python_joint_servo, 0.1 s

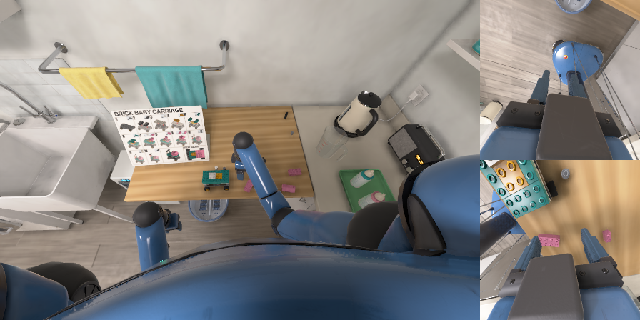R joints -18 12 99 0 -110 -53, 480 -89 91, 0 0 -100, 94 -34 0, 81. L joints 6 -26 135 0 -109 -6, 265 234 91, 0 0 -100, 0 -100 0, 40. Torso joints 831. Base. Head -10 59. Camera 97 -12 833, 51 -9 -86, -17 -99 0
right.servo_j([-0.306, 0.201, 1.726, 0.005, -1.926, -0.917])
right.gripper.move(0.081)
left.servo_j([0.099, -0.457, 2.362, 0.000, -1.905, -0.097])
left.gripper.move(0.040)
torso.move(0.831)
base.move(0.000, 0.000, 0.000)
head.move(-0.173, 1.031)

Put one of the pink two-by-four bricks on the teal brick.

right.servo_j([-0.244, 0.138, 1.767, 0.001, -1.906, -0.854])
left.servo_j([0.100, -0.458, 2.363, 0.000, -1.904, -0.099])
base.move(0.000, 0.000, -0.001)
head.move(-0.175, 1.031)
